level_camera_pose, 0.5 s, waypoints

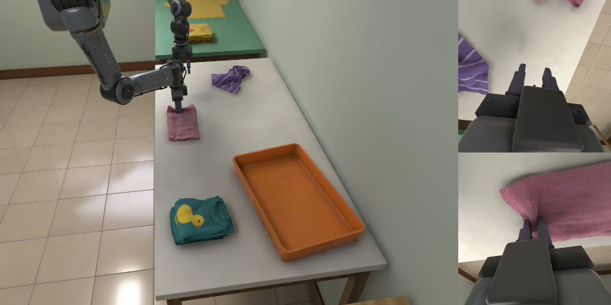R -230 914 1445, 0 100 0, 16 0 -99, 16. L -217 817 1636, 3 98 -21, -99 0 -16, 37. Base. Camera 933, 0 63 78, 100 0 0
R442729611500600500516500401016 L446704659503598479401500484037 B500500500

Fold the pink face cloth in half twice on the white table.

R442729610500600500516500401013
